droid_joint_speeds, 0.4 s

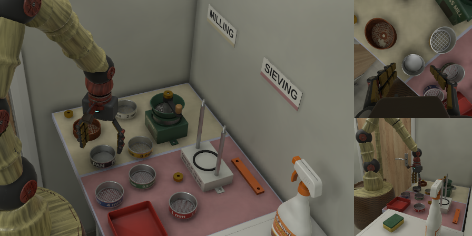R joints -32 -8 32 121 0 35 -12, 344 199 67, 0 0 -100, 69 -73 0, 100. Torso joints 122. Camera -75 -809 1088, 43 64 -64, 86 -51 7

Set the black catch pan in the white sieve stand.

[0.00, 0.11, 0.10, -0.03, 0.00, -0.18, 0.00, 0.43, 0.000]
